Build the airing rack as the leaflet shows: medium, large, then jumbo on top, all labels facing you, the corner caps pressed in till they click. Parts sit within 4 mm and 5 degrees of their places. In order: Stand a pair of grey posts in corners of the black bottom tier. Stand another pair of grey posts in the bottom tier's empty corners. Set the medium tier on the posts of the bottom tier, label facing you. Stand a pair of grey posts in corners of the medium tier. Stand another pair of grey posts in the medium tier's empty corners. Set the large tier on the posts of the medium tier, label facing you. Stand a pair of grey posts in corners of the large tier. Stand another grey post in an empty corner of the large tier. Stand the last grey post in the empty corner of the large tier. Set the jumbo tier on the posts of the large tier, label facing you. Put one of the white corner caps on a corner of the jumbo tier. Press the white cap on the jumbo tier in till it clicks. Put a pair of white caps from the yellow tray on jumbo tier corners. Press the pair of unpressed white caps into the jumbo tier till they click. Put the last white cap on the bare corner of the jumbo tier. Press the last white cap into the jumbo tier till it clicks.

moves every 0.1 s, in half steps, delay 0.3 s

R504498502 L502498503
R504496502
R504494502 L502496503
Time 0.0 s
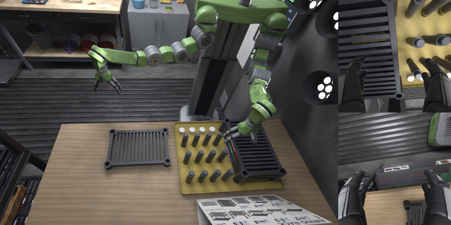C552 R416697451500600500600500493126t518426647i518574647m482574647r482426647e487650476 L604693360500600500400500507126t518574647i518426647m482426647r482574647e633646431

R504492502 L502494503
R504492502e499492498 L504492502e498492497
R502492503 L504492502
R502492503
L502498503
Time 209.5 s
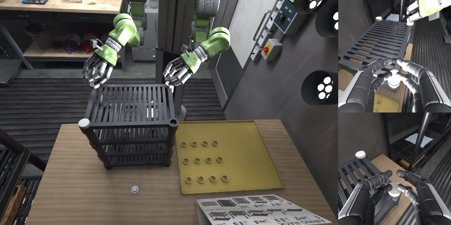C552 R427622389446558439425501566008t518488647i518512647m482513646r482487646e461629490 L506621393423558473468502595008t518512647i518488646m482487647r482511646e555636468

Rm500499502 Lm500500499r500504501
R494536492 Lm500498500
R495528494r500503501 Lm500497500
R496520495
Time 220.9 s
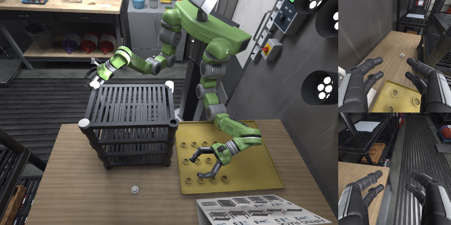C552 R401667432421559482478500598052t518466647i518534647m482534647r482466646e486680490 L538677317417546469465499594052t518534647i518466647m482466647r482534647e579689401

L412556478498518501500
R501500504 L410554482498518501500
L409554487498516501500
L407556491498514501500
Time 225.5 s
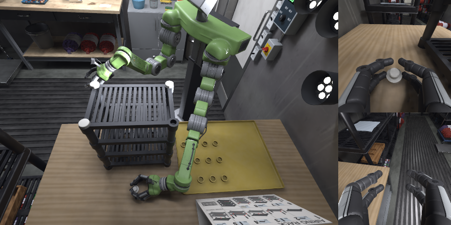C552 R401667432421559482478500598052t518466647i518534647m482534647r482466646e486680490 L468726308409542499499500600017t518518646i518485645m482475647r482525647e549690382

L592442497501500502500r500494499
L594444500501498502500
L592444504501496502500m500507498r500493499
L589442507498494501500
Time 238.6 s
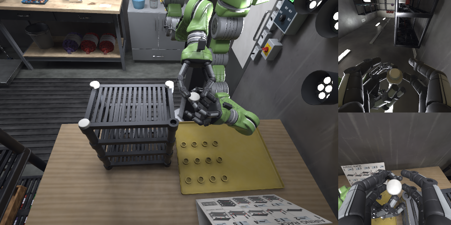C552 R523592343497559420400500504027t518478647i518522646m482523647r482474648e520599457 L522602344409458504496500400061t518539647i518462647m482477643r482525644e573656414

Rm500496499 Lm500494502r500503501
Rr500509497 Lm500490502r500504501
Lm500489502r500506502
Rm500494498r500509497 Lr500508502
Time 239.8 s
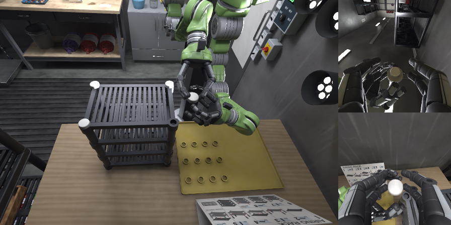C552 R523592342497559419400500504028t518478647i518522647m482525647r482477647e520599457 L522602344409458504496500400062t518539647i518461647m482461647r482539647e573656414

R499488506r500509498 L510502503500498500500
R494478505500502500500m500488497 L521506502499496498500
R479478505500506500500 L542512499498494494500
R466490505499512498500m500488496r500511497 L562514494499492488500
R460520502499514498500m500488496 L573512488500486483500
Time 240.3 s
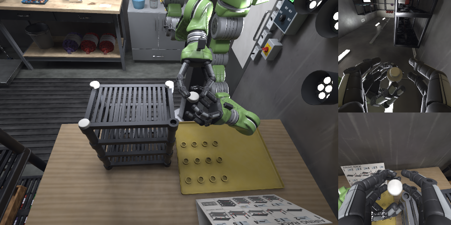C552 R523591342497559419400500504028t518478647i518522647m482524647r482476647e520599457 L523602344409458503497500400062t518539647i518461647m482461647r482539647e573657414

R460550502500516500500m500487496r500512497e492528509 L577508483501482477500
R468578504500514500500 L571504482503482473500
R478592504498512501500r500513496 L565500484503482473500
R485596503498510501500m500487496 L553498488502482476500
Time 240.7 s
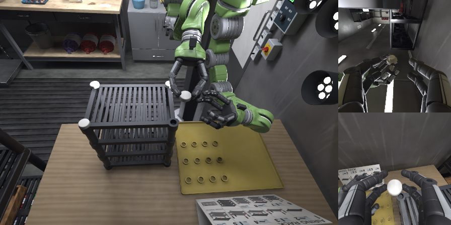C552 R515592342490559420401500512028t518478647i518522647m482523647r482476647e518598456 L537606341406467495505500400062t518539647i518461647m482461647r482539647e578656414

R491584504500506500500 L543496491503484480500
R495562504r500514496 L528496494502490486500
R498540504500502500500m500486496 L516498498501494492500
R501520504 L507498500
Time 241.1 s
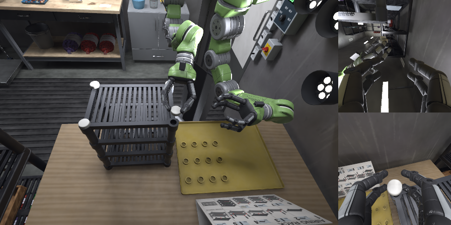C552 R510611342484558421402500520028t518478647i518522647m482523647r482476647e518610460 L550607337403485482518500402062t518539647i518461647m482461647r482539647e584653412

R502508503r500515496 L504498502499498498500
hold
R501500504r500516495
Rm500485496
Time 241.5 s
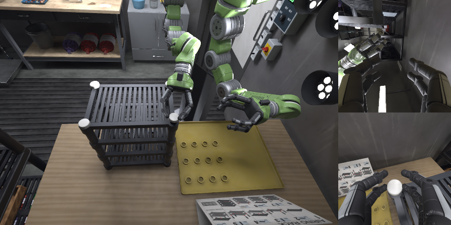C552 R510619342483559421402501522028t518478647i518522647m482523647r482476647e517616462 L553607336403491478522500402062t518539647i518461647m482461647r482539647e587651411

hold
Rm500485495r500516495
Rm500484495
Rr500517495
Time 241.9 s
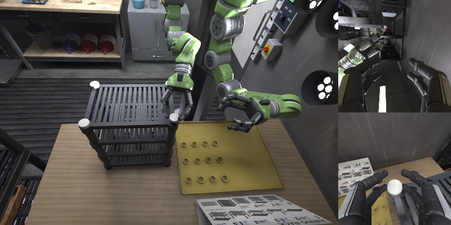C552 R510620342483559421402500522028t518478647i518522647m482523647r482476647e518616462 L553607336403491478523500403062t518539647i518461647m482461647r482539647e587651411

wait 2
Rm500483495
Rr500518494
R502498503m500483494
hold
Rr500519494
Rm500482494
hold
R501502504
R499510506r500520493
R499518506t500498500i500502500m500484494r500518494
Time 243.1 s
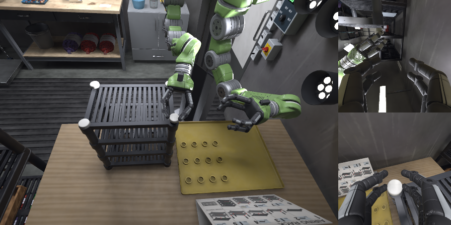C552 R510620342483559421402500522028t518478647i518522647m482523647r482476647e518616462 L553607336403491478523500403062t518539647i518461647m482461647r482539647e587651411

R500520503
R501514502t500498500r500517494
R501504504
hold
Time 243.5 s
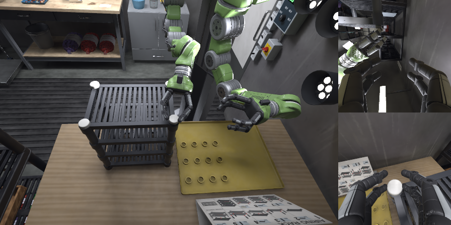C552 R510623342483559421402500522030t518477647i518523647m482523647r482477647e517618462 L553607336403491478523500403062t518539647i518461647m482461647r482539647e587651411

Rr500517494
hold
Rt500495500i500505500m500490496r500511495
Rt500489500i500510500m500497497r500504496
Rt500486500i500514500m500503498r500497497
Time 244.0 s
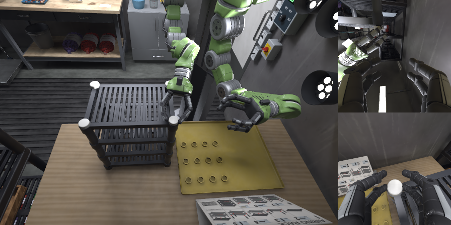C552 R510624342483559421402500522032t518476647i518524647m482524646r482477647e517619463 L553607336403491478523500403062t518539647i518461647m482461647r482539647e587651411

Rm500505498r500494498
Rm500507499r500492500
Rm500510501r500490502
Rm500510502r500490503
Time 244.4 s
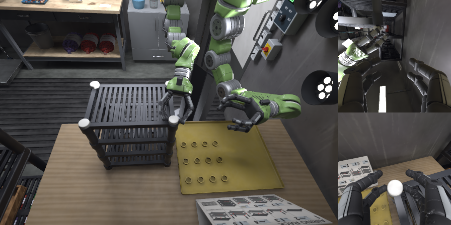C552 R510624342483559421402500522054t518464647i518535647m482526645r482475644e517619463 L553607336403491478523500403062t518539647i518461647m482461647r482539647e587651411

Rr500492502
Rm500504501
hold
hold
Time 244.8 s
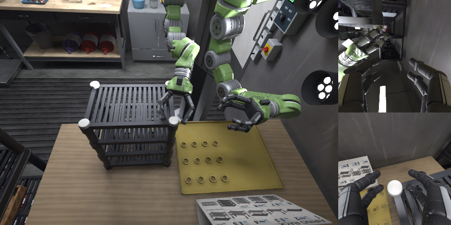C552 R510624342483559421402500522061t518461647i518539647m482536646r482464646e517619463 L553607336403491478523500403062t518539647i518461647m482461647r482539647e587651411

hold
R501490504
R501482502
R501478502
R501482504
R501488504
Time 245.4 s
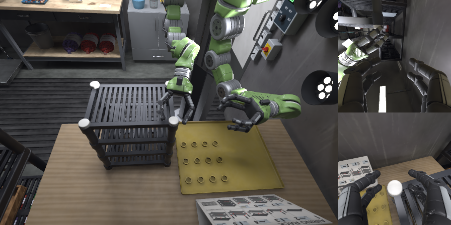C552 R510623342483559421402500522061t518461647i518539647m482539646r482461646e517619462 L553607336403491478523500403062t518539647i518461647m482461647r482539647e587651411

hold
hold
Rt500503500i500497500m500497500r500503500
Rt500509500i500492500m500492500r500508500
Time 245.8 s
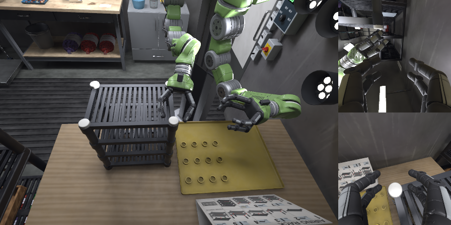C552 R510620342483559421402501522061t518461647i518539647m482539646r482461646e518617462 L553607336403491478523500403062t518539647i518461647m482461647r482539647e587651411

Rt500512500i500488500m500488500r500512500
Rt500512500i500488500m500488500r500512500
Rt500513500i500487500m500488500r500512500
Rt500513500i500487500m500488500r500512500
Rt500512500i500487500m500488500r500512500
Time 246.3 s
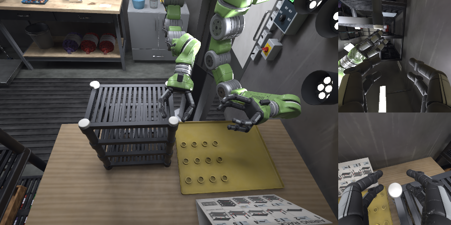C552 R510620342483559421402500522047t518469647i518532647m482532646r482468647e518617462 L553607336403491478523500403062t518539647i518461647m482461647r482539647e587651411

Rt500506500i500494500m500490500r500507500
Rt500503500i500495500m500495500r500505500
Rt500503499i500496498m500498499r500503499
Rt500506497i500491496m500494497r500507497
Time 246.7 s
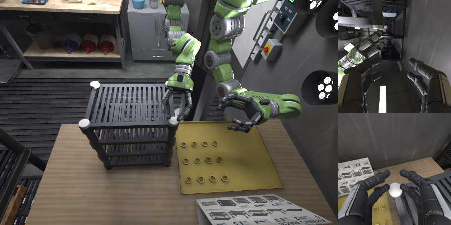C552 R510620342483559421402500522017t518485647i518517647m482518647r482482647e518617462 L553607336403491478523500403062t518539647i518461647m482461647r482539647e587651411

R501502504t500500499i500499500m500499500r500502500
R501504504t500498501
R500506503
R500506503
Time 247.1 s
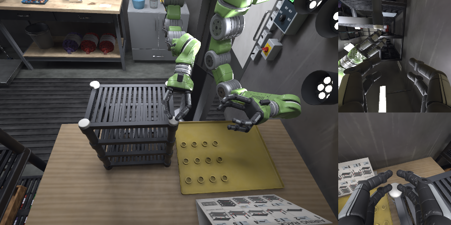C552 R510620342483559421402500522005t518490646i518511645m482512646r482488646e518617462 L553607336403491478523500403062t518539647i518461647m482461647r482539647e587651411

hold
hold
R501512502
R499520498
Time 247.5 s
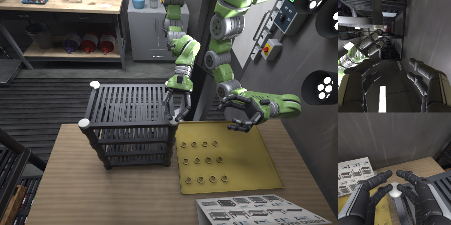C552 R510621342483559421402500521008t518488647i518512647m482512646r482488646e517617462 L553607336403491478523500403062t518539647i518461647m482461647r482539647e587651411

R499530498501500502500m500500501
R499536496
R499536496
hold
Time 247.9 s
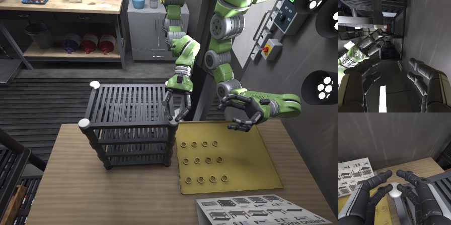C552 R510621342483558420402500521008t518488647i518512647m482512646r482488646e517618462 L553606336403491478523500403062t518539647i518461647m482461647r482539647e587651411

Rr500500501
hold
R499526498
R500518500m500501502
R498510501
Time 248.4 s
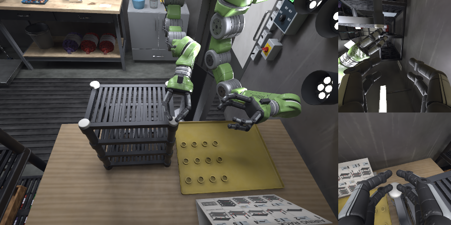C552 R510622342482557420402500522008t518488647i518512647m482512646r482488646e518618462 L553606336403491478523500403062t518539647i518461647m482461647r482539647e587651411

R500504503r500500501
R500504503m500501501r500500501
hold
R501504504
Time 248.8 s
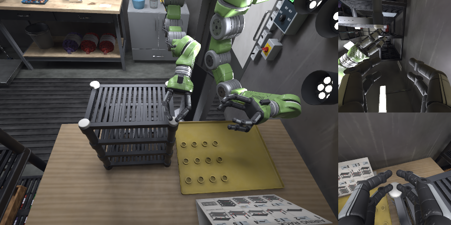C552 R510622342482558421402500522008t518488647i518512647m482511647r482488647e518618462 L553607336403491478523500403062t518539647i518461647m482461647r482539647e587651411

hold
R500502503t500498500i500502500m500503500r500497500
R500492503t500493500i500508500m500510500r500490500
R500478503t500487500i500513500m500518499r500483500
R499458506t500484500i500517500m500520499r500480500
R500446510499500498500t500482500i500518500m500518500r500482500
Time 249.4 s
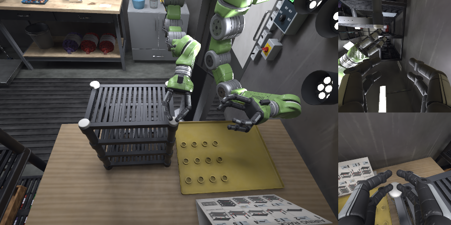C552 R510621342482559421402500521010t518487647i518513647m482512647r482488647e518617462 L553607336403491478523500403062t518539647i518461647m482461647r482539647e587651411

R500430520t500482500i500519500m500516500r500483500
R499424533500500500500t500482500i500519500m500516500r500483500
R500428544m500512500
R499442550 L501498504
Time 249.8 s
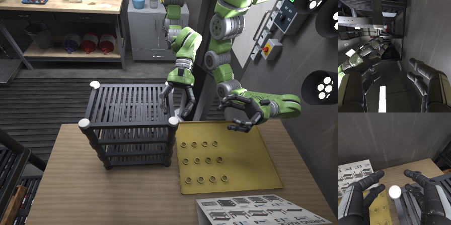C552 R510613342483559421402500522048t518467647i518531647m482534647r482467647e518613461 L553607336403491478523500403062t518539647i518461647m482461647r482539647e587651411

R499460543
R499476533
R500490520
R500496510
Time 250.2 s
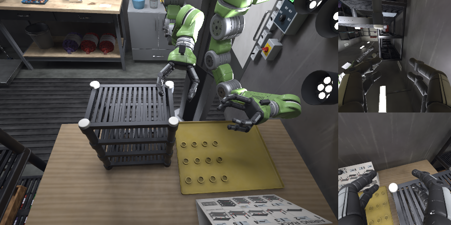C552 R510599351483558421402500521078t518453647i518547647m482547647r482453647e518609463 L553607336403491478522500403062t518539647i518461647m482461647r482539647e587651411

hold
R501498504
hold
hold
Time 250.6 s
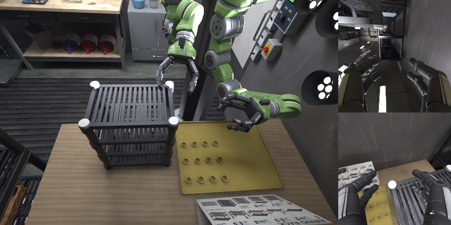C552 R509597354483558421402500521079t518452647i518547647m482548647r482452647e517609464 L553607336403491478523500403062t518539647i518461647m482461647r482539647e587651411

hold
hold
hold
hold
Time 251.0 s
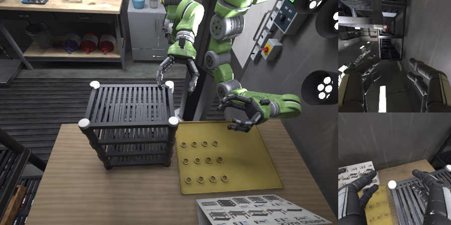C552 R509597354483559421402500522079t518452647i518547647m482548647r482452647e517609464 L553607336403491478523500403062t518539647i518461647m482461647r482539647e587651411

hold
hold
hold
hold
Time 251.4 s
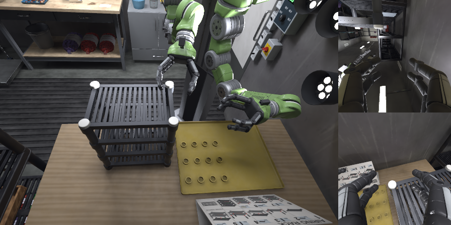C552 R509597354483559421402500522079t518452647i518547647m482548647r482452647e517609464 L553607336403491478523500403062t518539647i518461647m482461647r482539647e587651411

done
